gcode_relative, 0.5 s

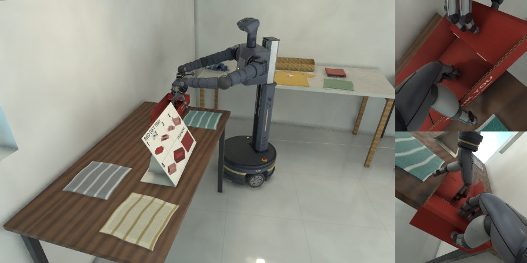R 614 -56 848, 12 21 -97, 47 85 24, 38, tips 15 21 124, 21 73 125, 4 75 125, -12 72 122, -27 74 109. L 626 95 809, -17 15 -97, -74 63 23, 94, tips 15 8 124, 21 -101 126, 4 -101 125, -12 -102 122, -28 -100 105. Base. Camera 919 1998 1703, -19 -85 -50, -97 22 -1

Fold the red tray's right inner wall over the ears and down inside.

T1 G91 G1 X-2.8 Y-4.9 Z-13.6 A-8.4 B4.5 C-0.1 S30.0
T1 M100 (thumb) -0.1 1.5 -0.3
T1 M100 (index) 0.0 -1.8 0.1
T1 M100 (middle) -0.1 -0.1 0.4
T1 M100 (ring) 0.0 -1.9 0.0
T1 M100 (little) 0.1 -1.8 0.0
T2 G91 G1 X0.0 Y0.0 Z0.0 A0.0 B0.0 C0.0 S96.0
T2 M100 (middle) 0.9 -0.5 0.6
